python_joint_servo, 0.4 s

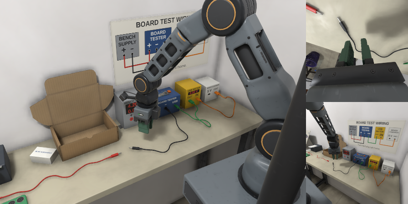R joints -27 29 113 1 35 -16, 439 198 86, 5 3 -100, 68 -73 1, 21. Torso joints 517. Base. Camera -222 485 623, 77 -37 -51, -43 -90 0
arm.servo_j([-0.477, 0.504, 1.979, 0.014, 0.604, -0.280])
arm.gripper.move(0.021)
torso.move(0.517)
base.move(0.000, 0.000, 0.000)

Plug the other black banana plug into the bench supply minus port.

arm.servo_j([-0.537, 0.577, 1.997, 0.049, 0.500, -0.419])
